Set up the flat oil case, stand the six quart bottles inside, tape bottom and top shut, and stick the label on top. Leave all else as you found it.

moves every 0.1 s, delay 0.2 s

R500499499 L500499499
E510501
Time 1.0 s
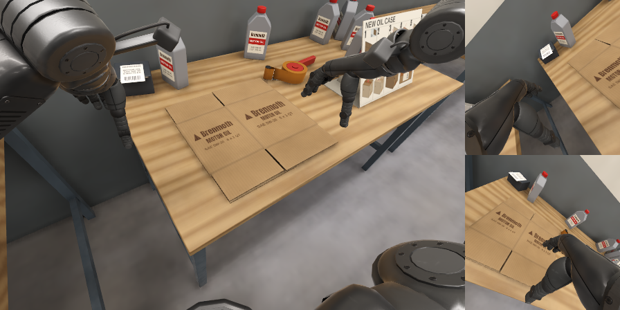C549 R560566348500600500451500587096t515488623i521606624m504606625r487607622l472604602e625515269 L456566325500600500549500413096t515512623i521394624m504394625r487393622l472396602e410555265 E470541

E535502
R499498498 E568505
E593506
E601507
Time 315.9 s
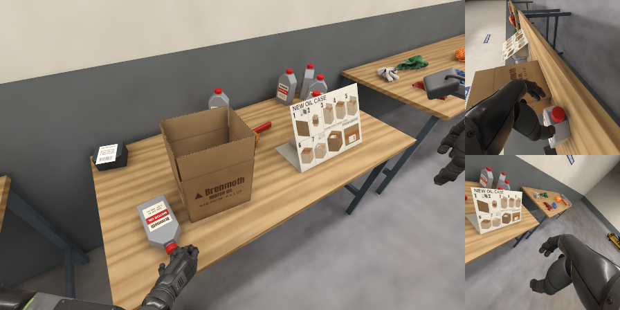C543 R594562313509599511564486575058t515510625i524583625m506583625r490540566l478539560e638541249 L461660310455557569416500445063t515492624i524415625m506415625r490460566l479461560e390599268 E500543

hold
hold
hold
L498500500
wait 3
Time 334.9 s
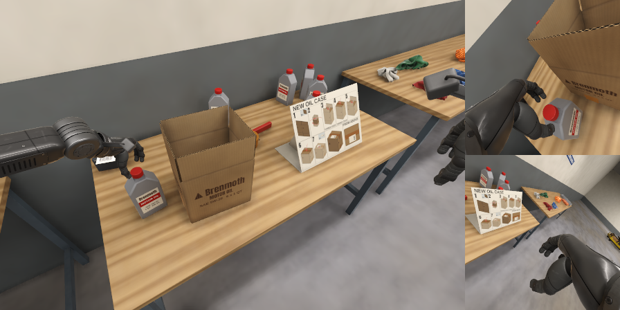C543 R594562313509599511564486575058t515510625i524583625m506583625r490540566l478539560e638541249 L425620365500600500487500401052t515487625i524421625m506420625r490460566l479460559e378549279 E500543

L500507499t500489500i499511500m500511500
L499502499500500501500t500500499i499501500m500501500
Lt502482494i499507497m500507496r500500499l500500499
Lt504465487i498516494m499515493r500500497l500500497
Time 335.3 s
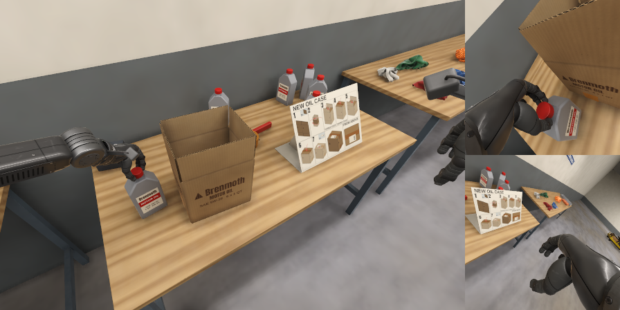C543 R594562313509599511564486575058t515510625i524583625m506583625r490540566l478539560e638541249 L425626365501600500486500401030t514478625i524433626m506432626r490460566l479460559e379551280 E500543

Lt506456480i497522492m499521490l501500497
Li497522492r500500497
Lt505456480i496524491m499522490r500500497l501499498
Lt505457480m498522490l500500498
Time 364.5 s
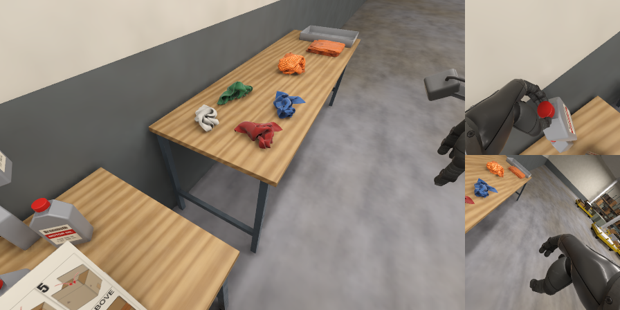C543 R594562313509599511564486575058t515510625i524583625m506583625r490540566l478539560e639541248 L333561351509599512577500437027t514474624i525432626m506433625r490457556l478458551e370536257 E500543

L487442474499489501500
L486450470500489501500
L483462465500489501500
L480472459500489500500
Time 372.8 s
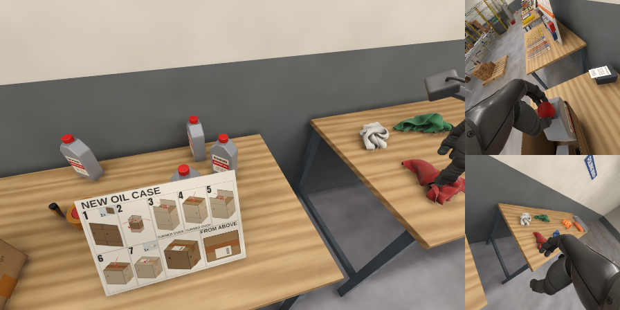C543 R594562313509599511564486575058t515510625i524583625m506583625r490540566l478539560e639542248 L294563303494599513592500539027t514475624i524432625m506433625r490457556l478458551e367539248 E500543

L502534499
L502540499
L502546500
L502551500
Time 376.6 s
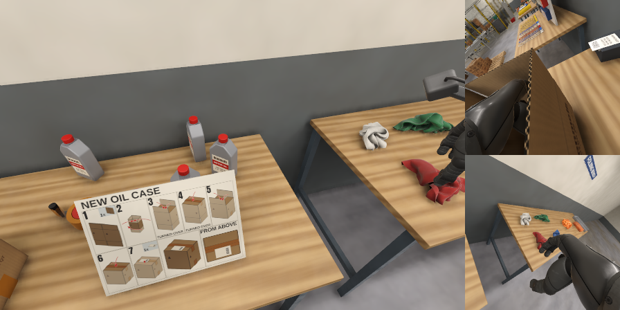C543 R594562313509599511564486575058t515510625i524583625m506583625r490540566l478539560e638541249 L294623303494599512592501540048t515486624i524423626m506423625r490459561l478460555e366551247 E500543

Lr500500502l500500502
hold
Lr500501501
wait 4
L501494500t500503500i499497500m500496500
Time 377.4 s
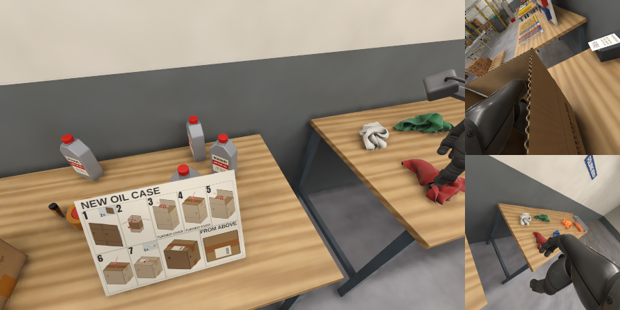C543 R594562313509599511564486575058t515510625i524583625m506583625r490540566l478539560e638541249 L294623303494599512592501540046t515484624i524423626m506423625r490460566l478461560e366551247 E500543

L501487500t500506500i499494500m500494500
L501472500
L502458499m500497500
L503445497
L504439496
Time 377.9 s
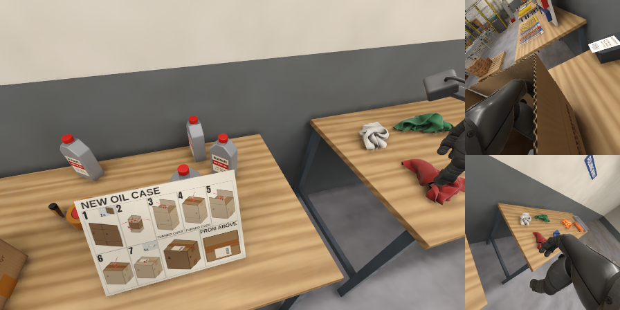C543 R594562313509599511564486575058t515510625i524583625m506583625r490540566l478539560e639541249 L294619303494599512592501540056t515489624i523418626m506418625r490460566l478461560e366551246 E500543

L505435496
L506434497499501500500
L507437499499505500500
L510439502500510500500
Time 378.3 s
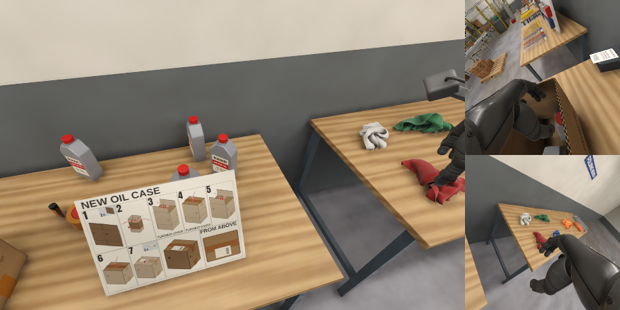C543 R594562313509599511564486575058t515510625i524583625m506583625r490540566l478539560e638541249 L295597302494599512592501540058t515490624i523417626m506417625r490460566l478461560e365550240 E500543

L513442506500516500500
L516444509500520500500
L517445511499522500500
L518445511499523500500
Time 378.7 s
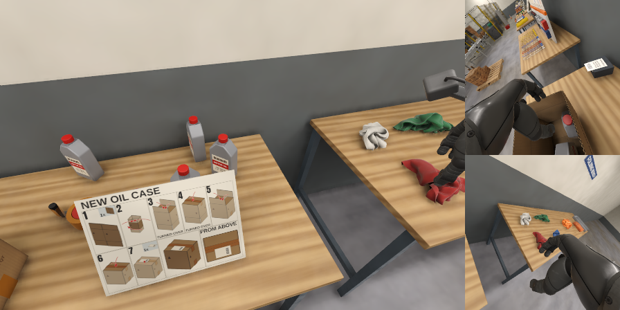C543 R594562313509599511564486575058t515510625i524583625m506583625r490540566l478539560e638541249 L298574302495599513596501529058t515490624i523417626m506417625r490460566l478461560e365548239 E500543

L518445511500523500500
L518447511500523500500
L522453513500522500500
L527462517500522500500
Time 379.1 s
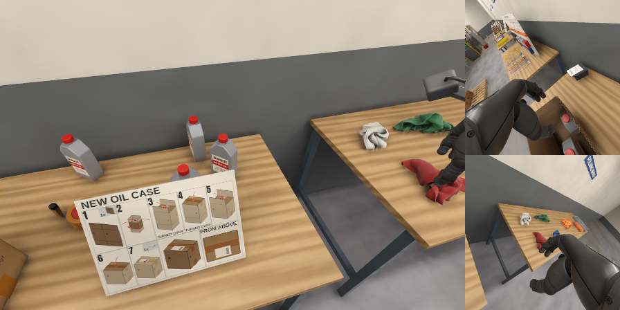C543 R594562313509599511564486575058t515510625i524583625m506583625r490540566l478539560e638541249 L304553306499599513600501500058t515490624i523417626m506417625r490460566l478461560e365545242 E500543

L536476523500523500500
L543488526500523500500
L548496529500522500500
L549498529500522500500e500498500
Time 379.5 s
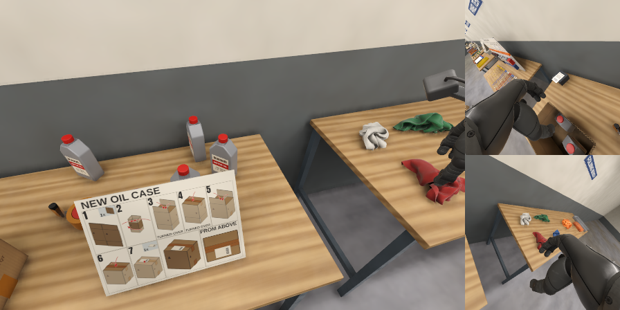C543 R594562313509599511564486575058t515510625i524583625m506583625r490540566l478539560e638541249 L314538312503599513596501471058t515490624i523417626m506417625r490460566l478461560e366540246 E500543

L550499529500522500500e500496501
L549499528500522499500
L549500527500522499500
L549500528500522499500
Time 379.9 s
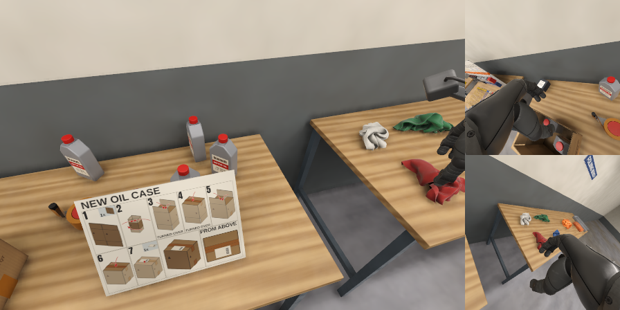C543 R594563313509599511564486575058t515510625i524583625m506583625r490540566l478539560e638541249 L332538323506599511583501444058t515490624i523417626m506417625r490460566l478461560e366540246 E500543

L549499528501522499500
L550499527501522499500
L550499526500522500500
L551499526500522500500
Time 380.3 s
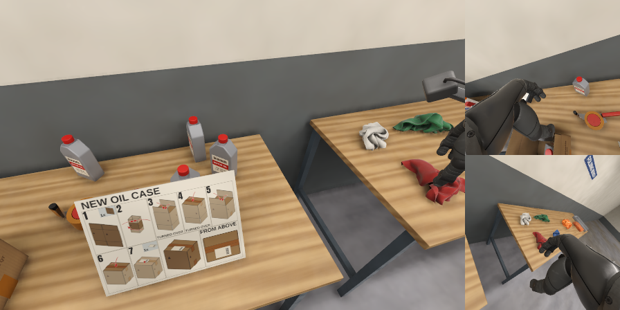C543 R594563313509599511564486575058t515510625i524583625m506583625r490540566l478539560e638541249 L350538333510599508563500423058t515490624i523417626m506417625r490460566l478461560e367539249 E500543

L551499526500522499500e506490515
L552499525500522499500
L552499523500522499500
L552499523500523500500
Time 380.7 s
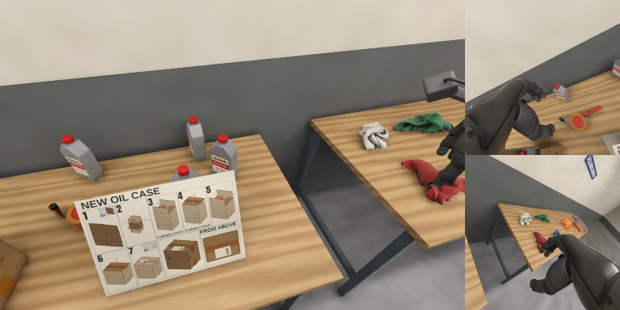C543 R594563313509599511564486575058t515510625i524583625m506583625r490540566l478539560e638541249 L369538343512599505538500408058t515490624i523417626m506417625r490460566l478461560e369536254 E500543

L552499522501523499500
L552499522501522499500
L553499520500522499500e513490524
L553499519500522500500
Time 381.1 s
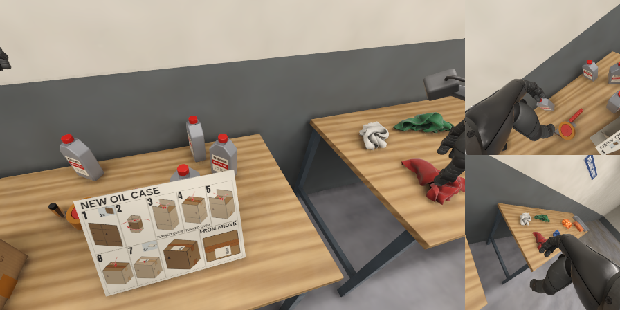C543 R594562313509599511564486575058t515510625i524583625m506583625r490540566l478539560e638541249 L389537351513599501509500400058t515490624i523417626m506417625r490460566l478461560e372532262 E500543

L553499518500522500500
L552501516500522500500
L550507515500522500500
L545515513501521499500
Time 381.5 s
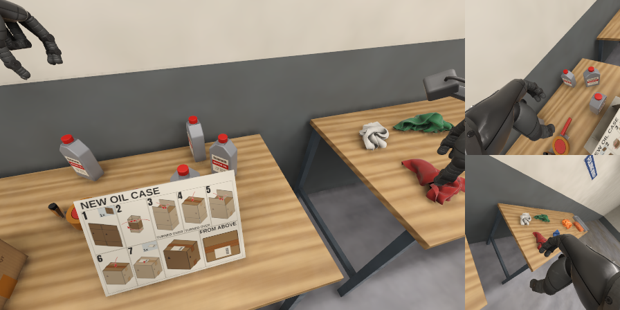C543 R594562313509599511564486575058t515510625i524583625m506583625r490540566l478539560e638541249 L409538358513599497480500402058t515490624i523417626m506417625r490460566l478461560e377529272 E500543

L539527510501522499500e510508518
L534537508500522499500e507514514
L531544506500522500500e507516515
L530547506500522500500
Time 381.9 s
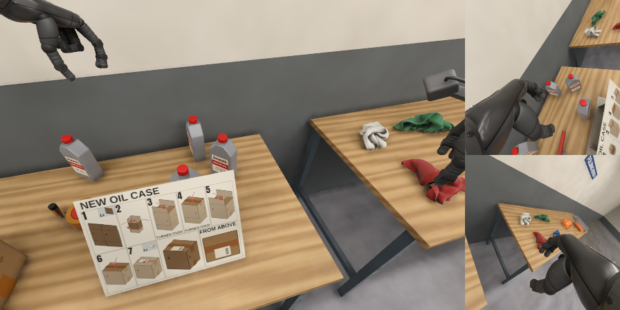C543 R594563313509599511564486575058t515510625i524583625m506583625r490540566l478539560e638541249 L427543363512599494453500412058t515490624i523417626m506417625r490460566l478461560e383529281 E500543

L529548506500522500500
L528548506500522499500
L527548505500522499500
L525549503500522500500e516522519
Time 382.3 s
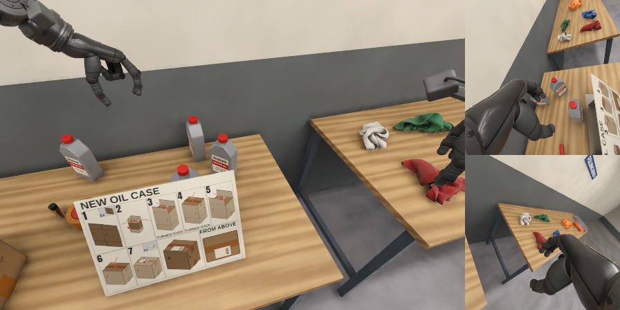C543 R594563313509599511564486575058t515510625i524583625m506583625r490540566l478539560e638541249 L439561366509599490429500429058t515490624i523417626m506417625r490460566l478461560e387536288 E500543

L523551502500522500500e518521519
L522552502500523500500e520522519
L521552502500523500500e524525519
L522551502501523500500e527524520
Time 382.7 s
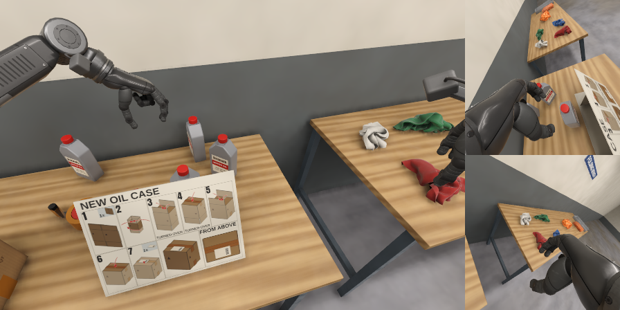C543 R594563313509599511564486575058t515510625i524583625m506583625r490540566l478539560e638541248 L448580367506599487412500453058t515490624i523417626m506417625r490460566l478461560e393545295 E500543

L521551502501522499500
L520550501500521500500
L517546501500517500500
L512540500500512500500
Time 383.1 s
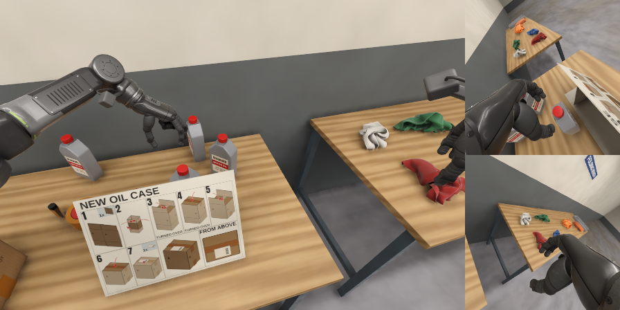C543 R594562313509599511564486575058t515510625i524583625m506583625r490540566l478539560e638541248 L456600368503599486402500482058t515490624i523417626m506417625r490460566l478461560e403554303 E500543

L506530499501507500500
L501519499
L499508499
hold
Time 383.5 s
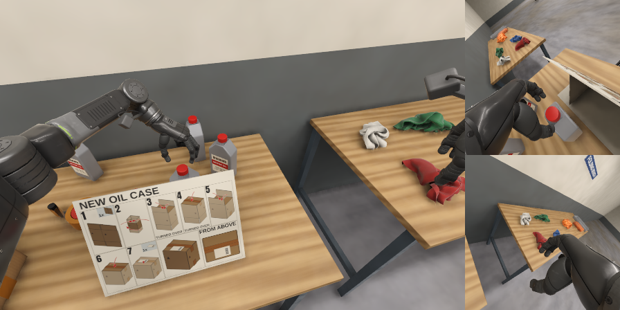C543 R594562313509599511564486575058t515510625i524583625m506583625r490540566l478539560e638541248 L462616369500599485400500500058t515490624i523417626m506417625r490460566l478461560e412562307 E500543

hold
hold
hold
L499499499
L498499498
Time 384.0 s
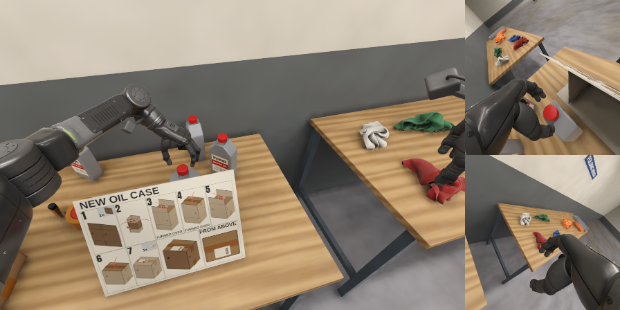C543 R594562313509599511564486575058t515510625i524583625m506583625r490540566l478539560e638541248 L462618369500599486400500500058t515490624i523417626m506417625r490460566l478461560e413563307 E500543

L497499498
hold
hold
hold
L500506497500499500500t500494500i500504500m500505500
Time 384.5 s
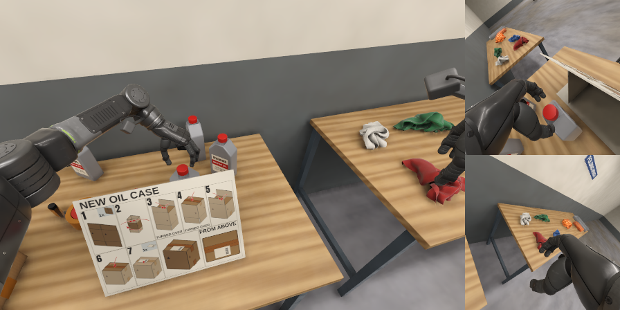C543 R594562313509599511564486575058t515510625i524583625m506583625r490540566l478539560e638541248 L461618369500599486400500500058t515490624i523417626m506417625r490460566l478461560e413563307 E500543

L500512496t500489500i500509500m500510500
L499519496500498500500t500487500i500511500m500512500e499506499
L499519498t500489500i500512500m500512500
L499515498t500491500i500513500m500512500
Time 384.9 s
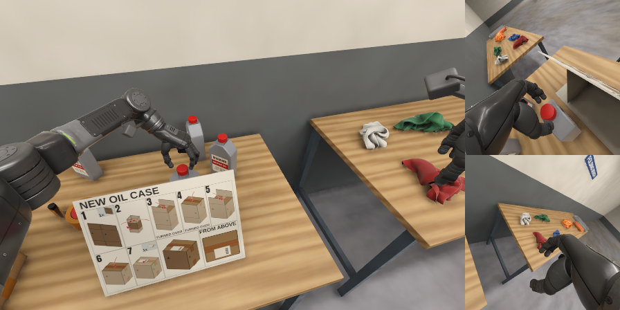C543 R594562313509599511564486575058t515510625i524583625m506583625r490540566l478539560e638541248 L461621368500599486400500499044t515482624i523423626m506424625r490460566l478461560e412565306 E500543

Lt500491500m500500499
L498502498t501493498i500504498m500504498
Lt502475492i498511496m499512495r500500498l501500498
Lt505461482i497520492m499520491r500500497
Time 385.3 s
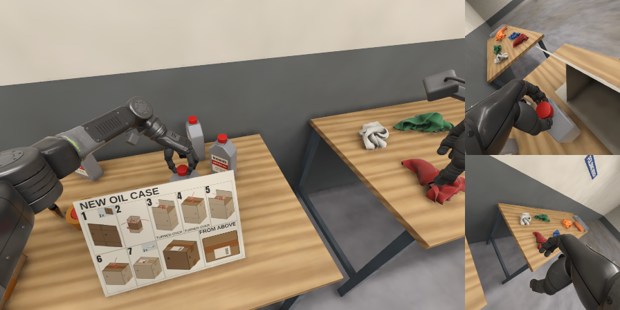C543 R594563313509599511564486575058t515510625i524583625m506583625r490540566l478539560e638541249 L461626368500599486400500498031t515477625i524432627m506430626r490460566l478461560e412567306 E500543

L499501499t505458480i497522492m499522490r500500497l501500497
Lt505458480i497524491m499524490r500500497
Lr500500497l501500498
Lr500500497l501500498
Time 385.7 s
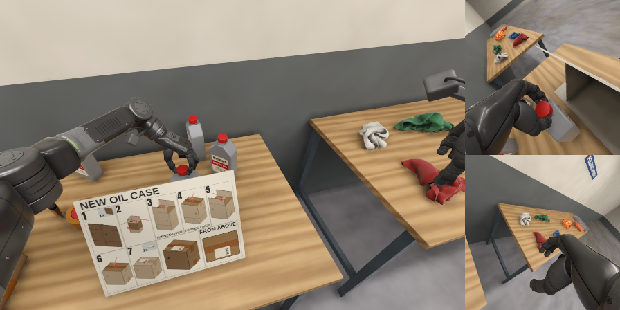C543 R594563313509599511564486575058t515510625i524583625m506583625r490540566l478539560e638541249 L461626368500599486400500498028t515474624i524432625m505431625r490460563l479461557e412567306 E500543

Lr500500497l500500498
hold
Lr500499497l500500498
hold
hold
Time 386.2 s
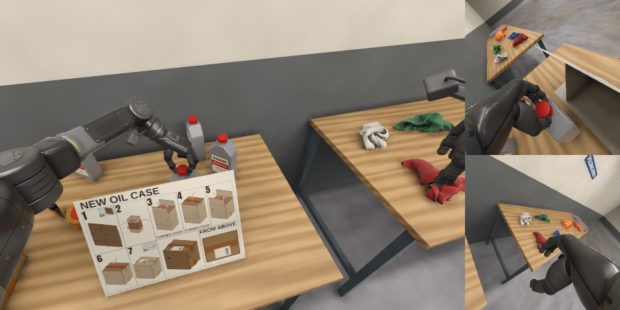C543 R594563313509599511564486575058t515510625i524583625m506583625r490540566l478539560e638541249 L461626368500599486400500498027t515474624i525433625m503432625r490460559l479461554e412567306 E500543

Lr499499499l500499499
L499499499
L499495499
L499490500m502523490r500498499l500499499
L499484500
L500478499
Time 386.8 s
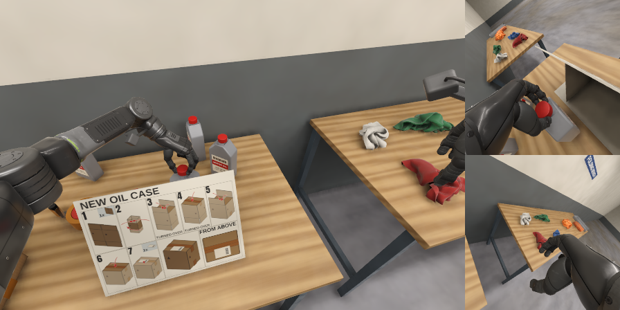C543 R594563313509599511564486575058t515510625i524583625m506583625r490540566l478539560e638541249 L461626368500599486400500498027t514474624i525433625m503432625r490459557l478460552e412567306 E500543

L500481498
hold
L500492500
hold
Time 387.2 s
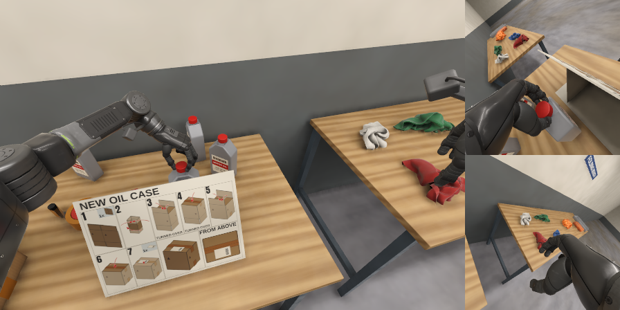C543 R594563312509599511564486575058t515510625i524583625m506583625r490540566l478539560e638541248 L461622367500599486400500498027t514474624i525433625m505431625r490457556l478459551e411565305 E500543

L500494500
L500494499
L499490498
L498481498500498499500
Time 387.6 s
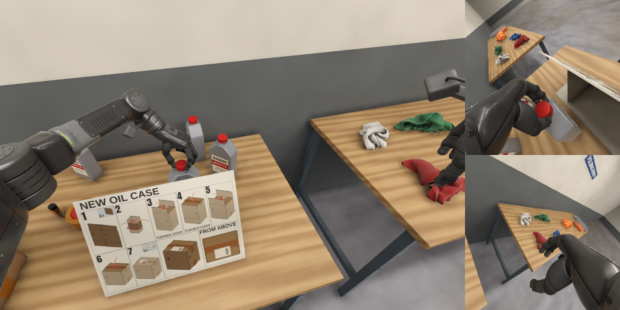C543 R594563312509599511564486575058t515510625i524583625m506583625r490540566l478539560e638541248 L461621368500599486400500498027t514474624i525433625m505431625r490457556l478459551e411564306 E500543

L496470498500495499500i495524491l500499500
L493458497500491500500
L490448497500487500500e478475491
L488440497500484500500e476471488
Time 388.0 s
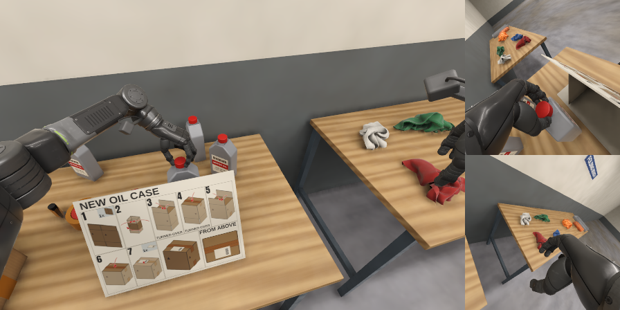C543 R594563312509599511564486575058t515510625i524583625m506583625r490540566l478539560e638541248 L461616367501599486400500496027t514474624i525433625m505431625r490457556l478459551e409562305 E500543

L487435496500481500500e475468485
L487434495500480500500e478469485
L486433496500480500500e482469486
L487434496500480499500e485469486
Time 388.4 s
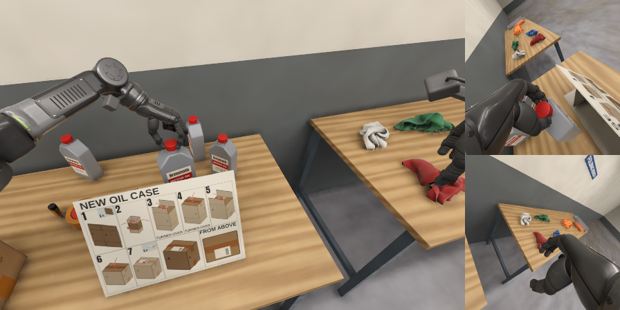C543 R594563312509599511564486575058t515510625i524583625m506583625r490540566l478539560e638541248 L457595367503599486403500476027t514474624i524433625m504432625r490457556l478458551e400552300 E500543

L487434496500480500500e488471486
L486434496499479500500e491470486
L487433495499480500500e495470488
L485435495500480500500e496469487
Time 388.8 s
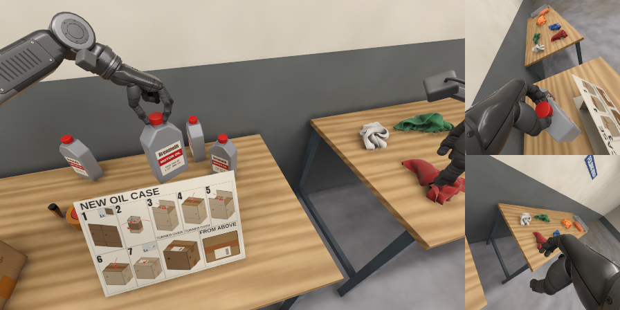C543 R594563312509599511564486575058t515510625i524583625m506583625r490540566l478539560e638541248 L452572366507599488413500451027t514474624i524433625m504432625r490457556l478458551e393541295 E500543

L484438494500480500500e497471487
L478445493500479500500e495475485
L471456490500480500500e490482481
L461468487500480500500e484489477
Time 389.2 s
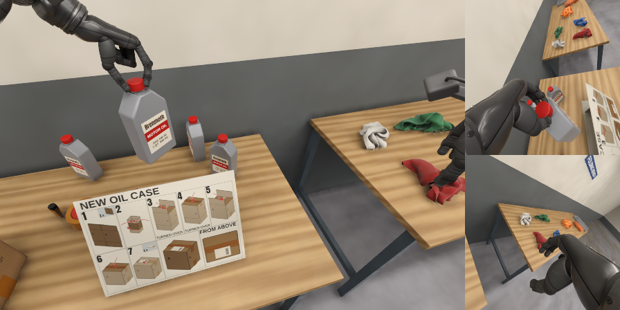C543 R594563312509599511564486575058t515510625i524583625m506583625r490540566l478539560e638541248 L447548365510599490429500430027t514474624i524433625m505432625r490457556l478458551e391530290 E500543

L452480483500480500500e478496472
L444488481500480500500e475502468
L442493478500480501500e475507466
L441496476500480501500e476509465
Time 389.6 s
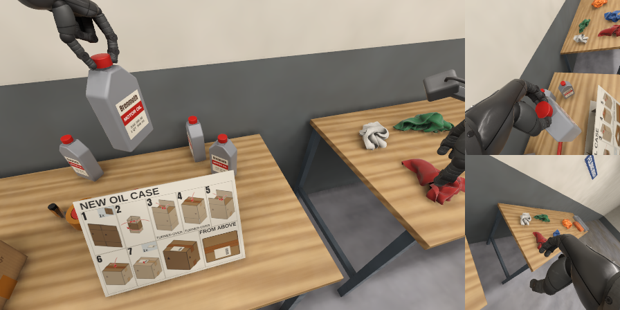C543 R594563313509599511564486575058t515510625i524583625m506583625r490540566l478539560e638541248 L433536361513599493450500413027t514474624i524433625m505432625r490457556l478458551e385525282 E500543

L442496474500480501500e478510465
L442496472500480500500e480511465
L443496471499480500500e483512467
L444497470499480500500e485513468
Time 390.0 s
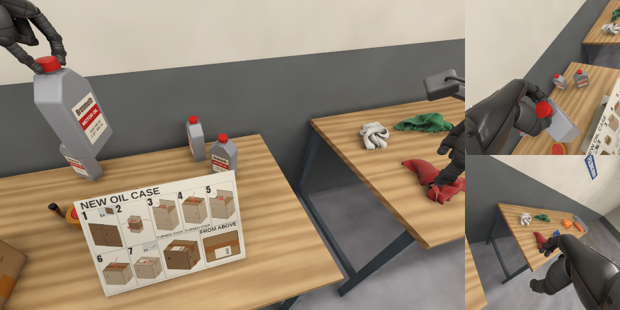C543 R594562313509599511564486575058t515510625i524583625m506583625r490540566l478539560e638541248 L411535353514599497475500403027t514474624i524433625m504432625r490457556l478458551e376528269 E500543

L446496470500480501500e487514469
L446496468500480501500e489513471
L447496467500481500500
L448496467499481500500
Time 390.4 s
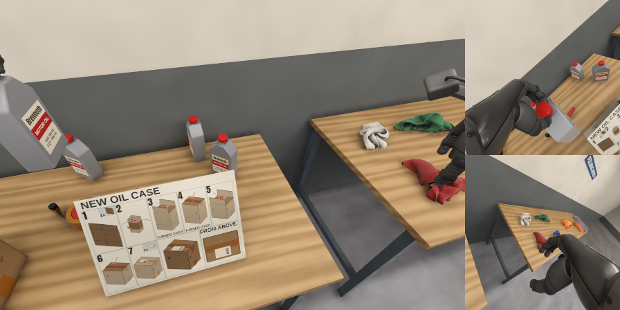C543 R594562313509599511564486575058t515510625i524583625m506583625r490540566l478539560e638541249 L389536342515599500502500400027t514474624i524433625m504432625r490457556l478458551e370534256 E500543

L449496466499480501500
L450496465500480501500
L450497465500480501500
L450496464500480500500
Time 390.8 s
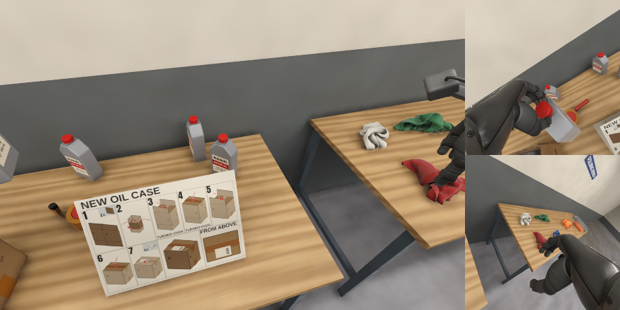C543 R594562313509599511564486575058t515510625i524583625m506583625r490540566l478539560e639541249 L369535330514599504527500404027t514474624i524433625m504432625r490457556l478458551e367539247 E500543

L451496463499480500500
L452496463499481501500
L453496463499481501500
L454496464500481501500
